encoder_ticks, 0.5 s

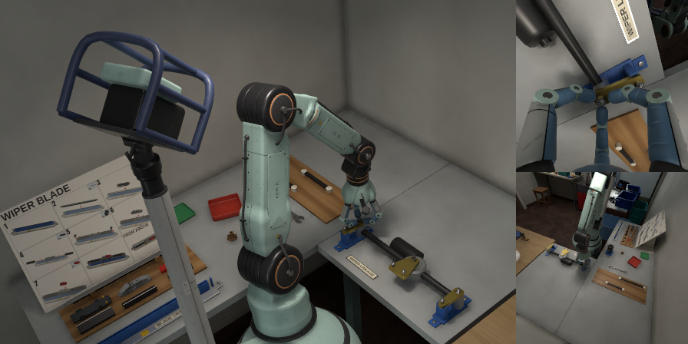R joints 68 8 129 17 40 -123, 121 -329 54, 0 0 -100, 74 67 0, 20, tips 0 -18 133, 16 9 132, -15 9 132. Torso joints 148. Base. Camera -1026 301 1227, 77 -24 -59, -39 -91 -13
2822,2138,3511,2238,2507,652,20,0,-18,133,16,9,132,-15,9,132,148,0,0,2048

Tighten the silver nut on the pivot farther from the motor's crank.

2822,2139,3510,2239,2507,607,0,0,-14,132,9,5,133,-9,5,133,148,0,0,2048
